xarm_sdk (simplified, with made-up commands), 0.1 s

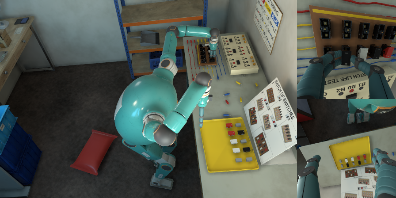R 319 -190 1153, 0 0 -100, 0 100 0, 126, tips 0 -75 146, 12 74 147, -12 74 147. L 378 631 884, -2 23 -97, -11 97 23, 17, tips 0 16 144, 12 -17 146, -12 -17 146. Base. Camera 315 -1017 2188, -20 64 -74, 98 17 -12
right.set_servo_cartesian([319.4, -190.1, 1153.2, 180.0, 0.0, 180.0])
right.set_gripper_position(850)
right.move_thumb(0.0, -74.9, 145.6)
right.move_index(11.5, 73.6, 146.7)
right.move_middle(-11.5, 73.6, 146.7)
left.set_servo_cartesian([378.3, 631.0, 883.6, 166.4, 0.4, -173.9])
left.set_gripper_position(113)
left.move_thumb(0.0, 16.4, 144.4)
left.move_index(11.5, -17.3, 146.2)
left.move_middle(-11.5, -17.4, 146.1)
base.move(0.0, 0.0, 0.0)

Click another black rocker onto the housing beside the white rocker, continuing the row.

right.set_servo_cartesian([319.5, -190.1, 1153.2, 180.0, 0.0, 180.0])
left.set_servo_cartesian([379.0, 631.9, 879.8, 165.9, 0.2, -173.9])
left.set_gripper_position(12)
left.move_thumb(0.0, -12.1, 128.7)
left.move_index(11.5, 7.7, 134.2)
left.move_middle(-11.5, 6.3, 135.2)
